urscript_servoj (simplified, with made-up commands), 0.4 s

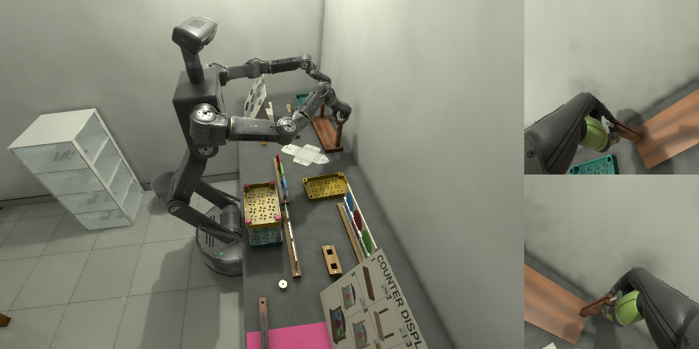R joints 73 0 -64 57 31 -75 50, 664 23 177, 4 -1 -100, 100 2 4, 7, tips 16 31 124, 16 63 125, 7 45 62, -10 43 56, -22 42 51. L joints 69 43 -59 69 58 -63 21, 662 323 178, 2 -3 -100, -100 2 -2, 8, tips 15 -31 124, 15 -62 126, 6 -45 62, -10 -43 56, -22 -42 51. Torso joints 449. Base. Camera 213 -1057 925, 2 72 -69, 99 -11 -8
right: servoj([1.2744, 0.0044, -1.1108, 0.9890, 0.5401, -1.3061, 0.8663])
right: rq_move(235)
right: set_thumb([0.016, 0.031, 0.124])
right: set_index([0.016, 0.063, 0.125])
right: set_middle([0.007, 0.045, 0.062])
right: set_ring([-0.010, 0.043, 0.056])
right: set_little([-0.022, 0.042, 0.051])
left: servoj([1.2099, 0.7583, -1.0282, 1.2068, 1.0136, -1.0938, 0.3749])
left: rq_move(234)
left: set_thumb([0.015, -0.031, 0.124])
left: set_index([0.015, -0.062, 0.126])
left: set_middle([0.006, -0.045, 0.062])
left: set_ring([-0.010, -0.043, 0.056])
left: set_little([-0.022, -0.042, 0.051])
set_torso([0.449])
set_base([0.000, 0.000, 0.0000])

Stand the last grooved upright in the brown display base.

right: servoj([1.2743, 0.0048, -1.1107, 0.9899, 0.5400, -1.3064, 0.8668])
right: rq_move(196)
right: set_thumb([0.016, 0.021, 0.124])
right: set_index([0.016, 0.073, 0.126])
right: set_middle([0.007, 0.044, 0.069])
right: set_ring([-0.010, 0.042, 0.060])
right: set_little([-0.021, 0.039, 0.054])
left: servoj([1.2097, 0.7588, -1.0278, 1.2076, 1.0138, -1.0934, 0.3749])
left: rq_move(192)
left: set_thumb([0.015, -0.020, 0.125])
left: set_index([0.015, -0.074, 0.125])
left: set_middle([0.006, -0.042, 0.066])
left: set_ring([-0.010, -0.043, 0.060])
left: set_little([-0.022, -0.042, 0.054])
set_base([0.000, 0.000, -0.0002])
